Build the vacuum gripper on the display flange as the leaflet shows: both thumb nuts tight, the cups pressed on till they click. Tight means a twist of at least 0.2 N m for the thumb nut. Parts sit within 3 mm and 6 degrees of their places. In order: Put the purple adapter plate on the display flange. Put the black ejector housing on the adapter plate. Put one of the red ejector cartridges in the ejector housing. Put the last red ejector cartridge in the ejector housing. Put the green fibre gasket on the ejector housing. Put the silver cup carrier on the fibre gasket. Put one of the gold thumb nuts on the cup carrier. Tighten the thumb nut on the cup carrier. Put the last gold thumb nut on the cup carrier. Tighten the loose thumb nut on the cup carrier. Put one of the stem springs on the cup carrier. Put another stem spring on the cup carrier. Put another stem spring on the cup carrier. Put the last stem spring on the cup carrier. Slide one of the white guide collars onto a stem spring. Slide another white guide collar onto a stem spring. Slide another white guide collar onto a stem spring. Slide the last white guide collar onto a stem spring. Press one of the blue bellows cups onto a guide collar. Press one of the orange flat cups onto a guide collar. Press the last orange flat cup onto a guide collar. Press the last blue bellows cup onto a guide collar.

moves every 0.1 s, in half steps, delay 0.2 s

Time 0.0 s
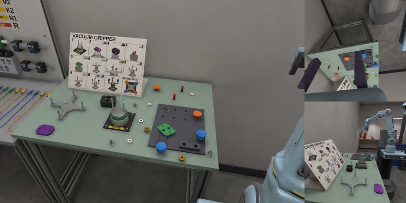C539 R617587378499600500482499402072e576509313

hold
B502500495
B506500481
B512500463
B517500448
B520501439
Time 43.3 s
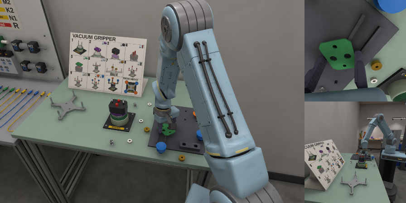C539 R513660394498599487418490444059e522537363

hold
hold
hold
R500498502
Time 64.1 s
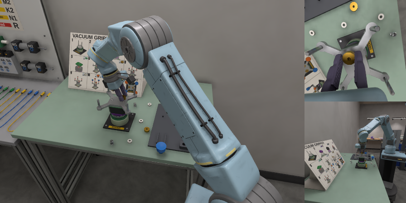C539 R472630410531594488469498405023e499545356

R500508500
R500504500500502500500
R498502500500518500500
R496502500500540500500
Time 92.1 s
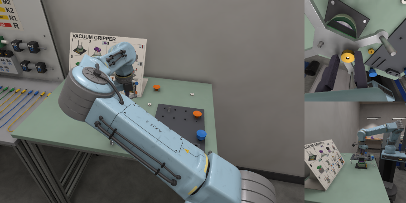C539 R476633415501600500587499550031e469565335

R489500507500388500500
R486500503500386500500
R486500501500388500500e531468514
R486500499500388500500
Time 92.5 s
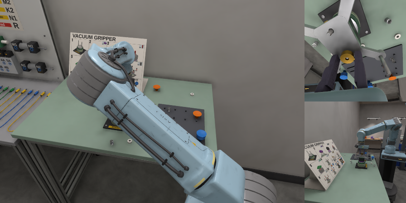C539 R474634416500600500539500592031e475557339

R486500495502386498500
R489498493502386500500
R491498489500388500500
R493500489500388498500
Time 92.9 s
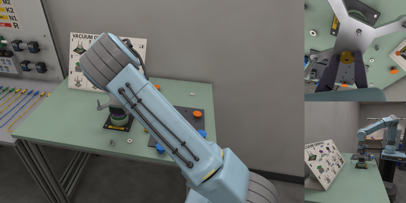C539 R470634416499600501446499584031e482550342

R495500484500386498500
R499500484500388500500
R501500486500386500500
R505500488500390500500e531482512
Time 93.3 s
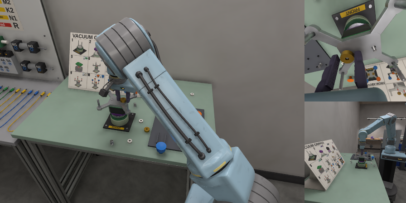C539 R469634413499600500401499516031e490543345

R507500487500390500500
R511500489502388500500
R511500491502388500500
R513500493500388500500
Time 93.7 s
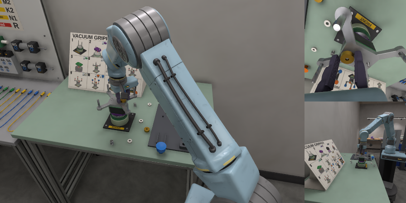C539 R469634411499600498417498444031e498539348

R516500497500386500500
R516500501500392500500
R510500503500410500500
R506500504500436500481
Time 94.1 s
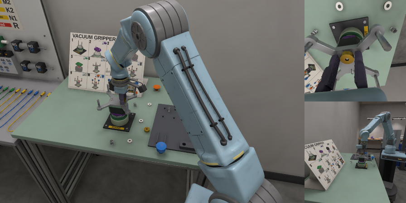C539 R473634409499600498499498400031e508536352

R502500504500466500500
R498500504
R500500502
hold
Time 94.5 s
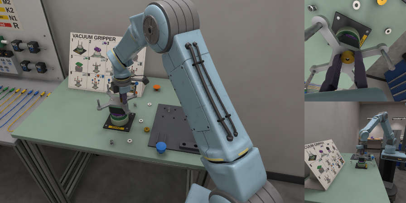C539 R474633410500600499548499412024e512535355

hold
R498500498500524500500
R496500496500550500500
R494500496500578500500
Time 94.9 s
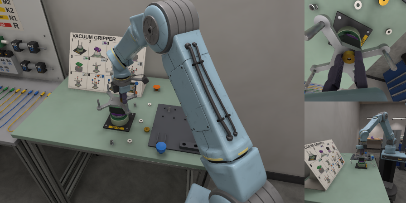C539 R474633410500600498548499412022e512536356

R490500499500596500500
R490500501500606500500
R490500503500608500500e458510477
R490500505500610500500e458514477
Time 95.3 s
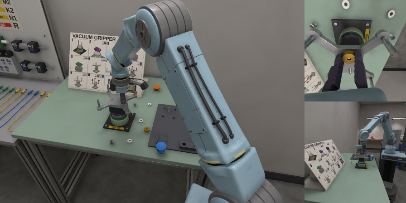C539 R472634410499600498497498400022e508536353

R491500507498610500500e460516481
R493500509498608500500e462516483
R495500508500606500500e465518485
R497498510500608502500e465520485
